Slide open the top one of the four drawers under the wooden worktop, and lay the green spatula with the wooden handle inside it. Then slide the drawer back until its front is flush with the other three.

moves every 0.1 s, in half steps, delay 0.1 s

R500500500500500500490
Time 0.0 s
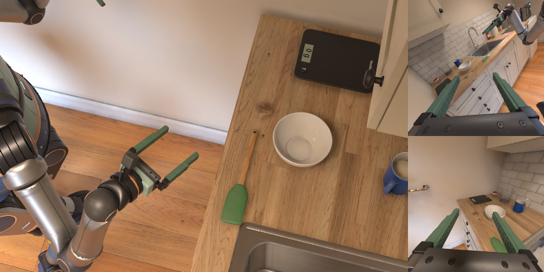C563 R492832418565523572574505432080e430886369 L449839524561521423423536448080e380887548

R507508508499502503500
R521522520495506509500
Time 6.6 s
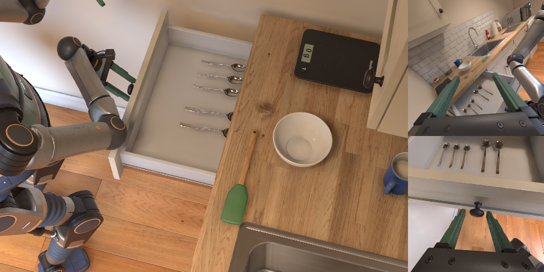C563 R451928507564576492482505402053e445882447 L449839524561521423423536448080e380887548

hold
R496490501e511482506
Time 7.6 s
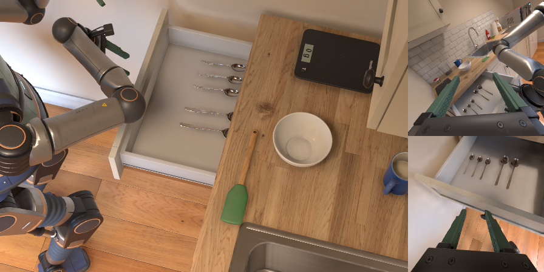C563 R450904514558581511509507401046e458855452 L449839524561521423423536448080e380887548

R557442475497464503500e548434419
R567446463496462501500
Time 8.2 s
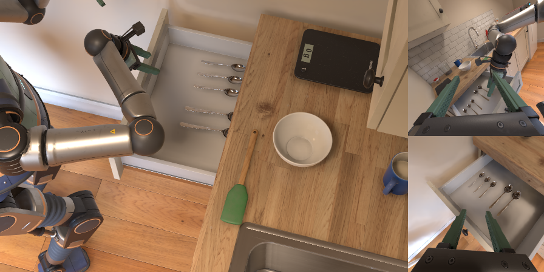C563 R471887502548582531548505413046e472836422 L449839524561521423423536448080e380887548

R578464435499466496500
R575468430499468496500
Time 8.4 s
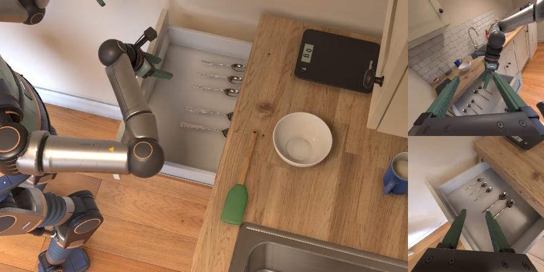C563 R479883495545581536559503419046e472836408 L449839524561521423423536448080e380887548

R572472427500470494500
R569478424500472494500
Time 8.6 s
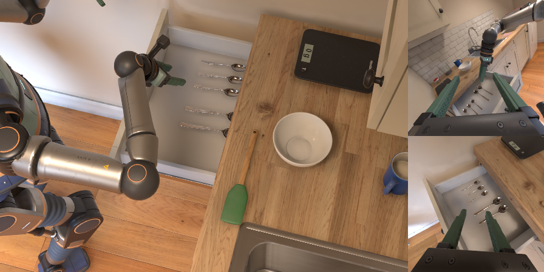C563 R487879488541581541568503427046e470835395 L449839524561521423423536448080e380887548

R566482422500472496500
R561488420500474496500
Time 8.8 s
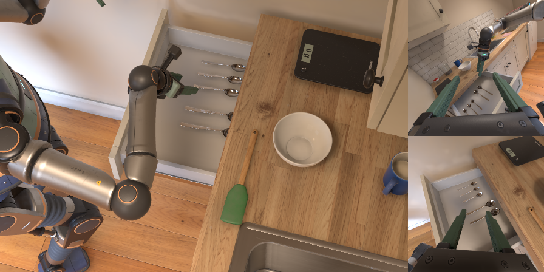C563 R494877480539580546575502434046e466835383 L449839524561521423423536448080e380887548

R558490417502476495500
R553496415502478495500
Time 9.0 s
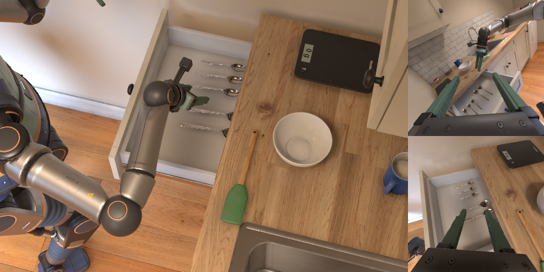C563 R501876471535579550581501442046e461835375 L449839524561521423423536448080e380887548

R552498413503480497500
R549502412503482497500
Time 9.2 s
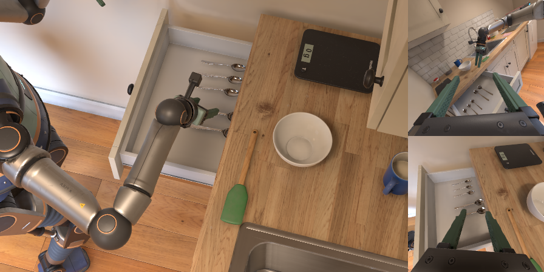C563 R507875462532578554585501448046e456836367 L449839524561521423423536448080e380887548

R548506410505482496500
R548510410505482496500
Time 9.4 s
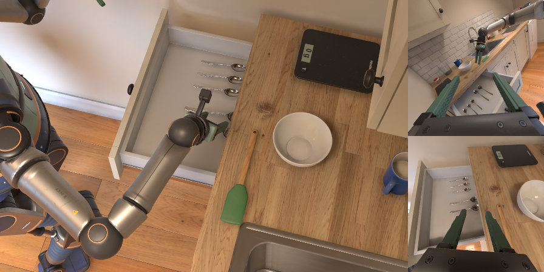C563 R512875452529577557589501454046e452836362 L449839524561521423423536448080e380887548

R548516410505482496500
R548522421505482496500
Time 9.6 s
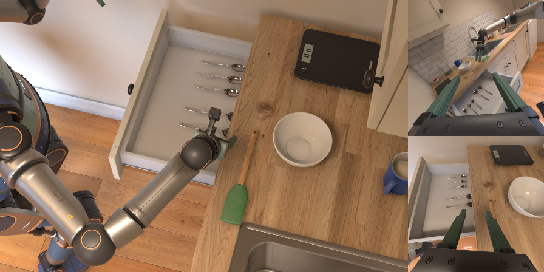C563 R518877442527575561591501459046e449837359 L449839524561521423423536448080e380887548

R547530434505482496500
R543538462503486497500
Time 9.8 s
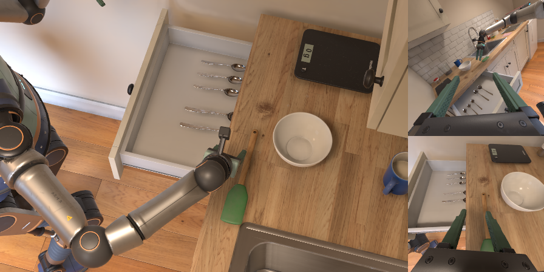C563 R524880433523573565594500467046e448838359 L449839524561521423423536448080e380887548

R536542484501490497500e527508524
R526538505e521504522
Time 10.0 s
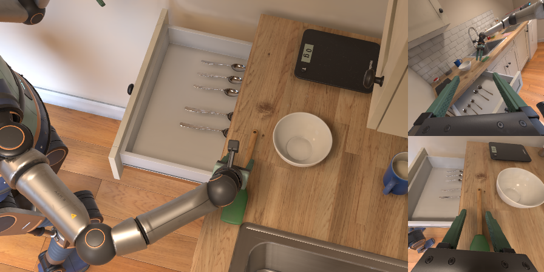C563 R528885431520572566596500471046e451839362 L449839524561521424423536448080e380887548

R516528513500498500500
R507516512
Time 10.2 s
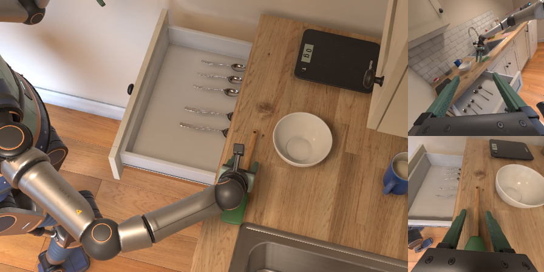C563 R530887432520572567596500471046e452839363 L449839524561521424423536448080e380886548

R502508506
hold
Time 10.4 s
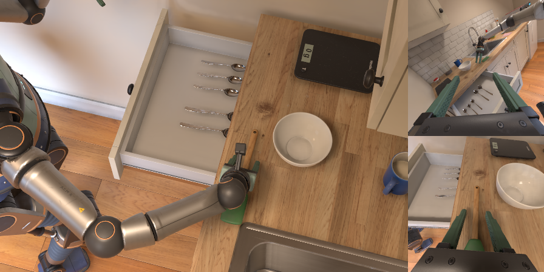C563 R531889433520572567596500472046e454840364 L449839524561521423423536448080e380887548

hold
hold
R501516504500496500500
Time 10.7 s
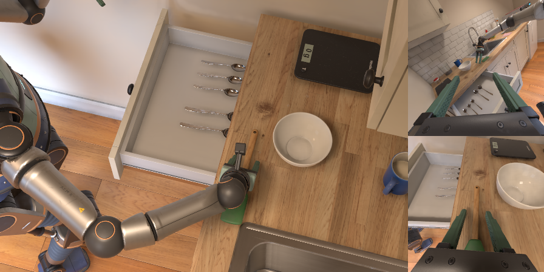C563 R531889433520572567596500472046e454840364 L449839524561521423423536448080e380887548

R500532506500494500500
R500532504
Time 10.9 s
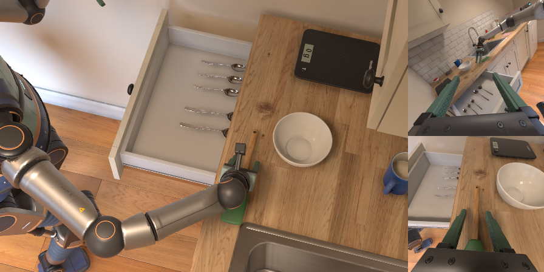C563 R531891433518572567596500474046e455841366 L449839524561521423423536448080e380887548

R500520500
R500508500
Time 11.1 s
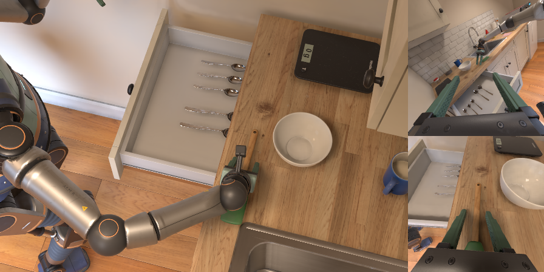C563 R531894434518572567597500474046e455841366 L449839524561521423423536448080e380887548

hold
hold
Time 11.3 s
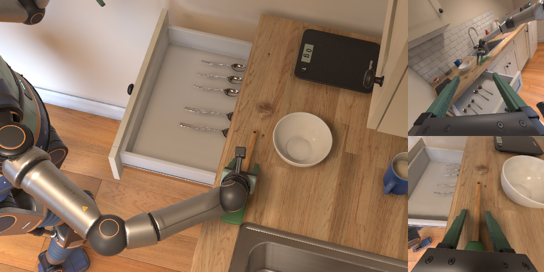C563 R531895434518572567597500474046e455841366 L449839524561521423423536448080e380887548

R500500500500500500460
R500500500500500500460
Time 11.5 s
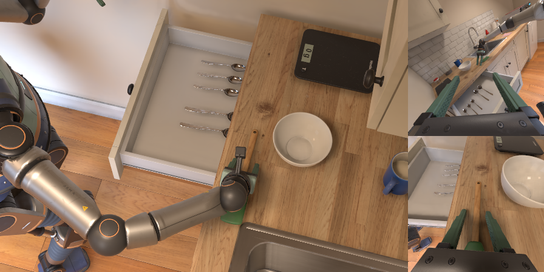C563 R531895434518572567597500474046e455841366 L449839524561521423423536448080e380887548

R500500500500500500460
R500500500500500500467
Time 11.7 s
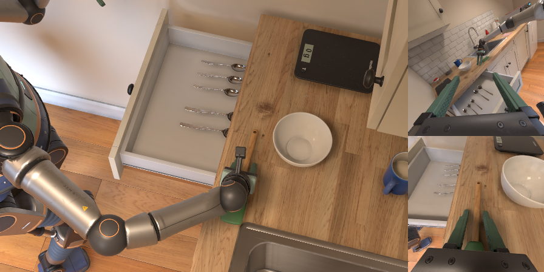C563 R531895434518572567597500474029e455841366 L449839524561521423423536448080e380887548

hold
hold
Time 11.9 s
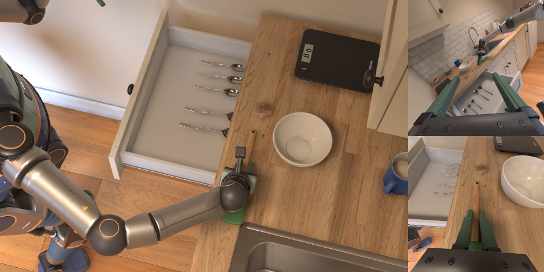C563 R531895434518572567597500474016e455841366 L449839524561521423423536448080e380887548

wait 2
R498490501
R493470503
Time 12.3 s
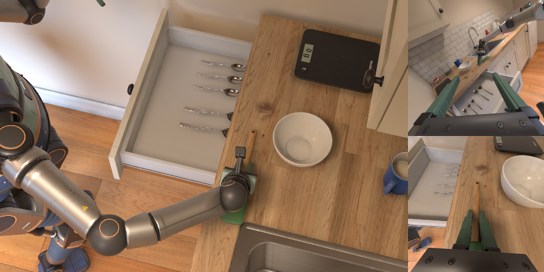C563 R531895434518572567597500474016e455841366 L449839524561521423423536448080e380887548

R484456504
R472454507
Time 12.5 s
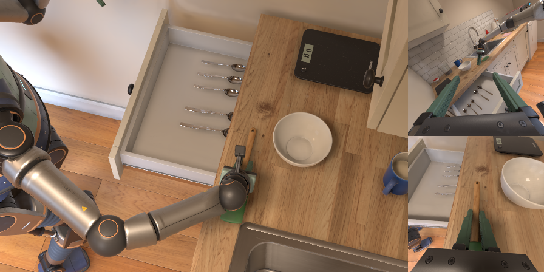C563 R530892434518572567597500474016e454841365 L449839524561521423423536448080e380887548

R472468507
R486486503
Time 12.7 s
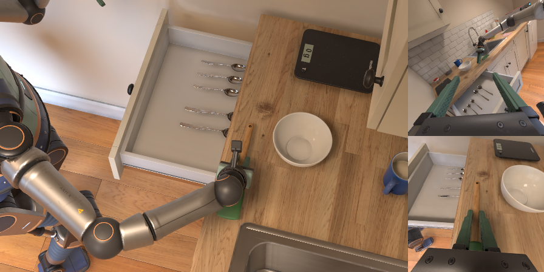C563 R527887435518572567597500474016e452839363 L449839524561521423423536448080e380887548

hold
hold
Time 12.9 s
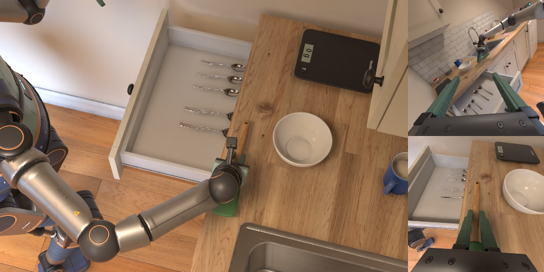C563 R525885435518572567597500474016e451839362 L449839524561521423423536448080e380887548

R493494498496506501500
R485488500494514500500
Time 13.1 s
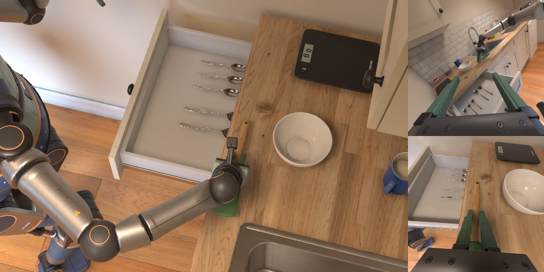C563 R525885435518572567597500474016e451838361 L449839524561521423423536448080e380887548

R477484501490520502500
R473484502489526504500
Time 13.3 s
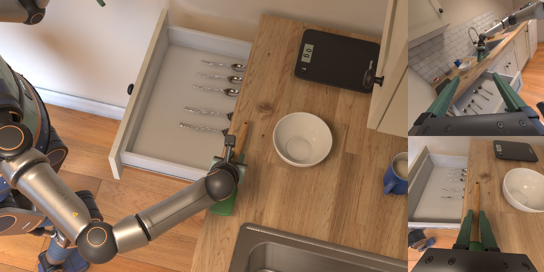C563 R524884435521573564595500469016e450838360 L449839524561521423423536448080e380887548

R467484509490530506500
R460486513491532506500
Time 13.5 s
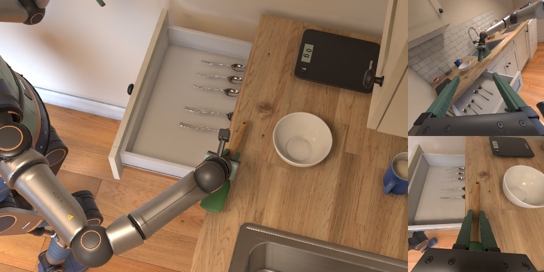C563 R521883435526577559592499461016e447837358 L449839524561521423423536448080e380887548

R458490519493534505500
R456496526496534506500
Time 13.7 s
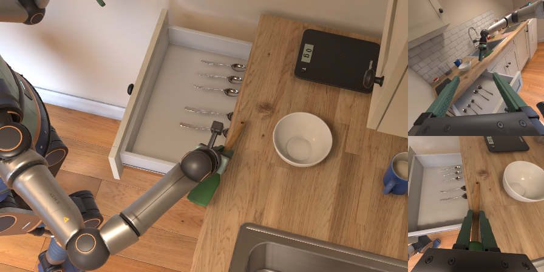C563 R517881436531579553587499450016e445836356 L449839524561521423423536448080e380887548

R455502533498534505500
R453506538497534503500
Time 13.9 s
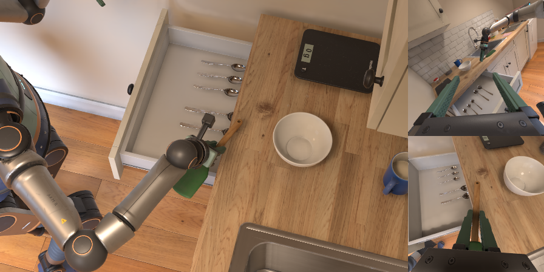C563 R512881439536581547580500440016e445836356 L449839524561521423423536448080e380887548

R450512541497534503500
R449518546499534503500
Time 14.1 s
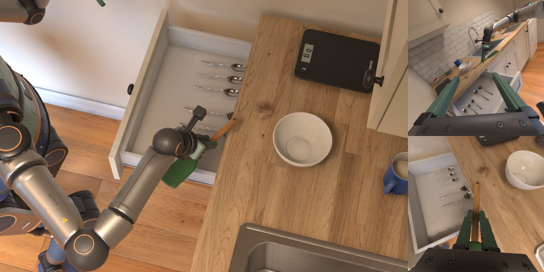C563 R507881443541581541572500430016e446836357 L449839524561521423423536448080e380887548

R451526549499534503500e544502541
R454532552500536504500e554502556
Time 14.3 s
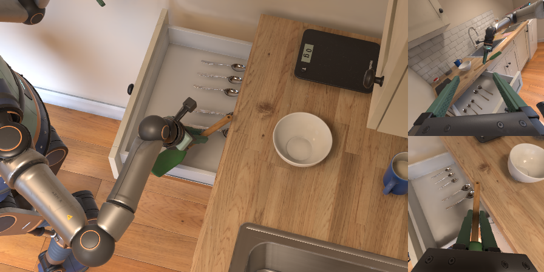C563 R501883448545582535562499422016e449837360 L449839524561521423423536448080e380887548

R461542554500538504500
R469556553498538507500
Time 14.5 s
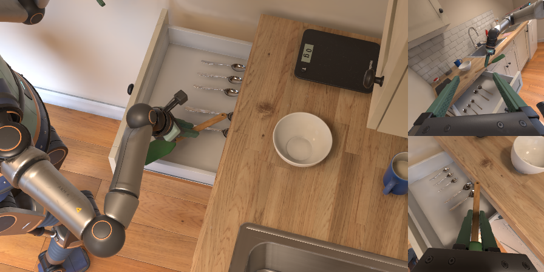C563 R495888455549583527548500413016e458838370 L449839524561521424423536448080e380887548

R484572553497536510500
R503582551498536507500
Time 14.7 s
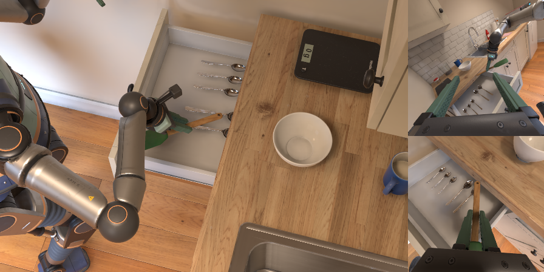C563 R492892459550584521539500408016e461839375 L449839524561521424423536448080e380887548

R526582544500536500500
R547572533502536493500
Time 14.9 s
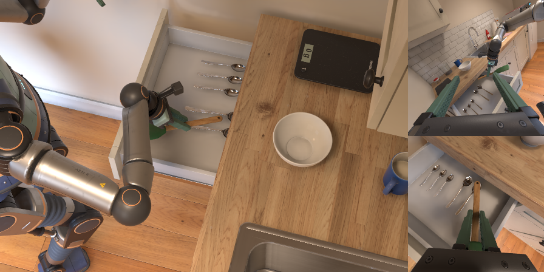C563 R493901464550586513526500403016e466843385 L449839524561521424423536448080e380887548

R557562519502534484500e512532564
R553556503503530480500
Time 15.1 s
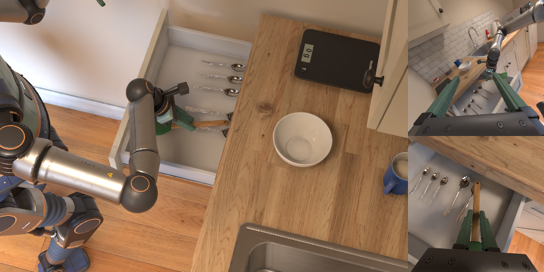C563 R498909468553584506513500401016e469848394 L449839524561521424423536448080e380887548

R538556481501530480500
R520560464500530483500
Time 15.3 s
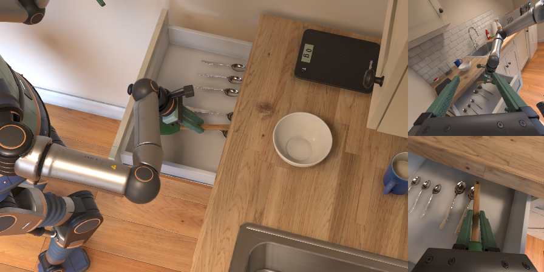C563 R503915469560580500501500400016e469851399 L449839524561521424423536448080e380886548

R505558459499524486500
R497554460498520490500
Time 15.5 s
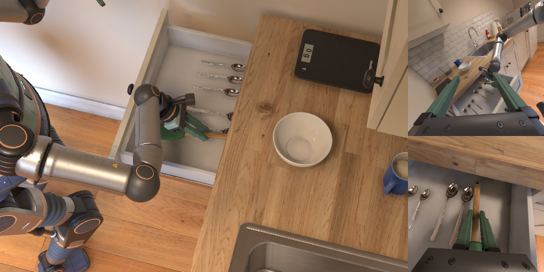C563 R506922466565576493489500401016e469856402 L449839524561521424423536448080e380886548

R496544474500514494500
R497532486499506496500
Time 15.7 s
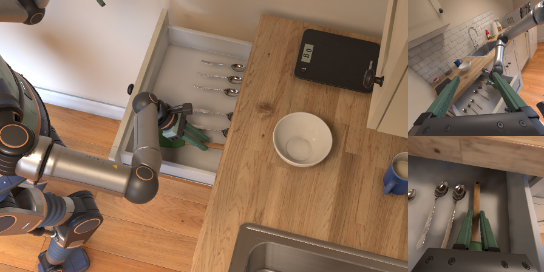C563 R506928462567573488482500402016e467859402 L449839524561521424423536448080e380886548

R498518494
R499508498500500500520
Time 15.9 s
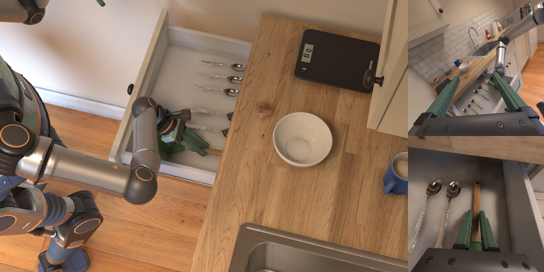C563 R506932460568572486479500402016e467861403 L449839524561521423423536448080e380886548

R500502500
hold
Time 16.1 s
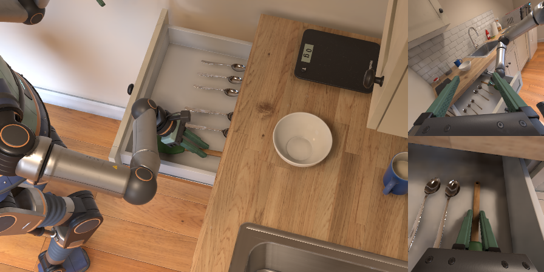C563 R505933460568572486479500402021e467862403 L449839524561521423423536448080e380886548

R500498500
hold
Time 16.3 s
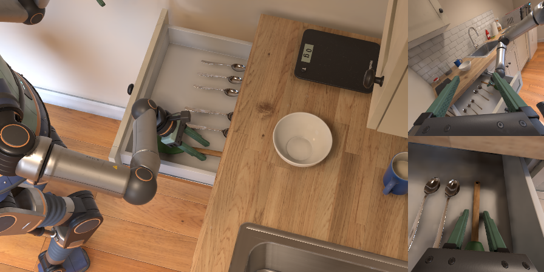C563 R505933460568572486479500402036e467862403 L449839524561521423423536448080e380886548

hold
hold
